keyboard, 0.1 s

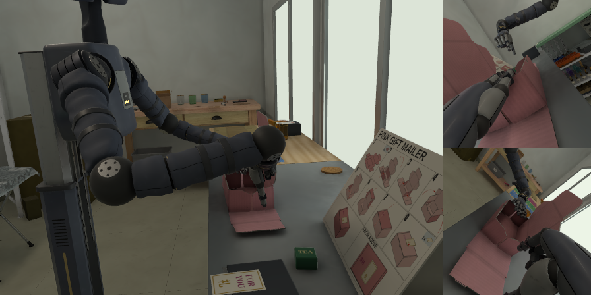R 81 315 850, 11 95 29, -11 -27 96, 53, tips 15 1 125, 15 95 127, 6 44 73, -10 40 65, -21 39 59. L 33 433 1236, 0 83 -56, -18 55 82, 27, tips 50 -106 74, 27 -144 97, 5 -152 104, -18 -145 98, -40 -123 85. Base. Camera 442, -1 22 97, 100 6 0

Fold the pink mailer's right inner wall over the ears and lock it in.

R> f5 k1 j1 x2 thumb 0 -7 -1 index 0 10 -1 middle 0 0 2 ring 0 0 2 little 0 -1 1
